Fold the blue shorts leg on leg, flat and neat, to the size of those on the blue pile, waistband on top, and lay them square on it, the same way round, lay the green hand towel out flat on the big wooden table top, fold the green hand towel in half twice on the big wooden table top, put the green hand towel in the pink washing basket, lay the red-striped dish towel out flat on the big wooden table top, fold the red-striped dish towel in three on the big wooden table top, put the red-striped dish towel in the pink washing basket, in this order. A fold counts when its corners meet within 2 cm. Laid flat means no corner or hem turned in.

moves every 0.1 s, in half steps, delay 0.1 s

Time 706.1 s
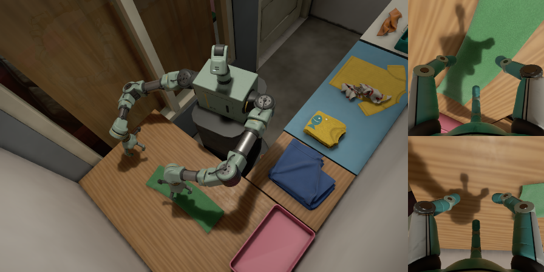C562 R342829404500600500538499408068t500458647i536521647m464521647e350777474 L414831335492599489460507592080t500548646i542476647m459476646e487755334

hold
hold
L500506500500500502500
L494514497498500502500
L489528494495500503500
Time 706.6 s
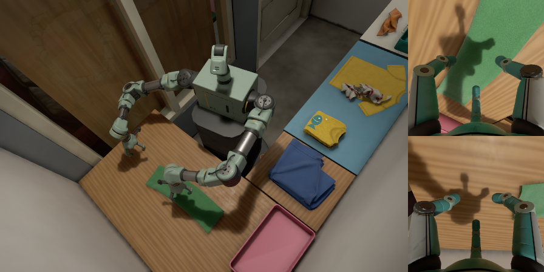C562 R343829404500600500538499408068t500458647i536521647m464521647e350777474 L414832335491599488460507592080t500548646i542476647m459476646e487756334

L485538493493500505500
L489546494493500507500
L492546497493500507500
L498548498
L500546500
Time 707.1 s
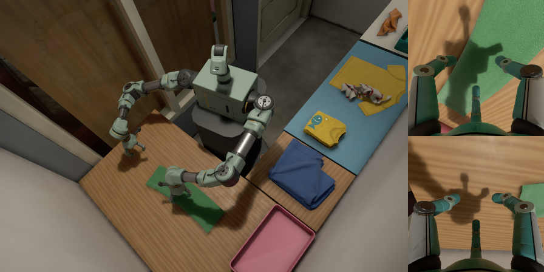C562 R343829404501600500538499407068t500458647i536521647m464521647e350777474 L411842333488598484460510591080t500548646i542476647m459476646e485763335

L502540502
L502528502
L504516501
hold
hold
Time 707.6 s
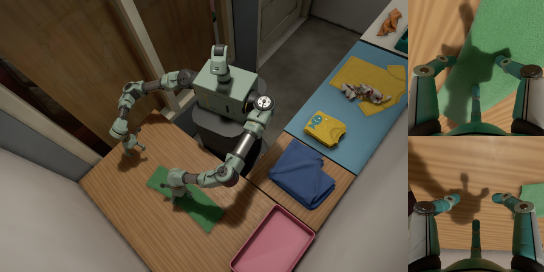C562 R343829404501600500538499408068t500458647i536521647m464521647e350777474 L410849333488598484460510591080t500548646i542476647m459476646e484767336

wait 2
L502498500
L502502500
L502504500
L502504500
L502504500
L502504500
